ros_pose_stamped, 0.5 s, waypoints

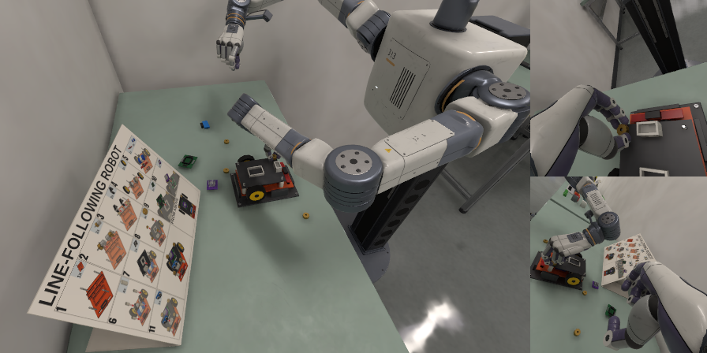R 516 -283 257, 13 32 -94, 35 87 34, 27, tips 17 18 106, 16 76 107, 6 44 74, -10 40 66, -22 39 59. L 437 -41 85, 1 -1 -100, 90 44 0, 11, tips 16 -31 124, 24 -57 125, 6 -58 125, -10 -42 56, -22 -41 51. Base. Camera 646 549 657, -20 -65 -73, -97 25 4
right_pose: {position: {x: 0.5160, y: -0.2827, z: 0.2568}, orientation: {x: 0.186, y: 0.967, z: 0.170, w: 0.032}}
right_gripper: {position: 0.0272}
right_thumb: {thumb_x: 0.0165, thumb_y: 0.0177, thumb_z: 0.1063}
right_index: {index_x: 0.0162, index_y: 0.0760, index_z: 0.1072}
right_middle: {middle_x: 0.0062, middle_y: 0.0437, middle_z: 0.0742}
right_ring: {ring_x: -0.0100, ring_y: 0.0404, ring_z: 0.0657}
right_little: {little_x: -0.0216, little_y: 0.0393, little_z: 0.0592}
left_pose: {position: {x: 0.4370, y: -0.0413, z: 0.0853}, orientation: {x: 0.531, y: 0.847, z: -0.001, w: 0.004}}
left_gripper: {position: 0.0112}
left_thumb: {thumb_x: 0.0157, thumb_y: -0.0310, thumb_z: 0.1241}
left_index: {index_x: 0.0239, index_y: -0.0566, index_z: 0.1249}
left_middle: {middle_x: 0.0063, middle_y: -0.0578, middle_z: 0.1252}
left_ring: {ring_x: -0.0098, ring_y: -0.0419, ring_z: 0.0560}
left_little: {little_x: -0.0220, little_y: -0.0415, little_z: 0.0509}
base: {forward: 0.0000, left: 0.0000, turn_left: 0.000}

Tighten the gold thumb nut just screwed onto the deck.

right_pose: {position: {x: 0.5163, y: -0.2831, z: 0.2569}, orientation: {x: 0.186, y: 0.967, z: 0.171, w: 0.032}}
right_thumb: {thumb_x: 0.0166, thumb_y: 0.0176, thumb_z: 0.1062}
right_index: {index_x: 0.0162, index_y: 0.0759, index_z: 0.1073}
right_middle: {middle_x: 0.0063, middle_y: 0.0437, middle_z: 0.0743}
right_ring: {ring_x: -0.0101, ring_y: 0.0403, ring_z: 0.0654}
right_little: {little_x: -0.0211, little_y: 0.0394, little_z: 0.0593}
left_pose: {position: {x: 0.4377, y: -0.0415, z: 0.0853}, orientation: {x: 0.898, y: 0.439, z: 0.000, w: 0.002}}
left_gripper: {position: 0.0000}
left_thumb: {thumb_x: 0.0157, thumb_y: -0.0463, thumb_z: 0.1196}
left_index: {index_x: 0.0222, index_y: -0.0496, index_z: 0.1226}
left_middle: {middle_x: 0.0056, middle_y: -0.0506, middle_z: 0.1220}
left_ring: {ring_x: -0.0099, ring_y: -0.0417, ring_z: 0.0563}
left_little: {little_x: -0.0216, little_y: -0.0415, little_z: 0.0509}
base: {forward: 0.0000, left: 0.0001, turn_left: 0.000}
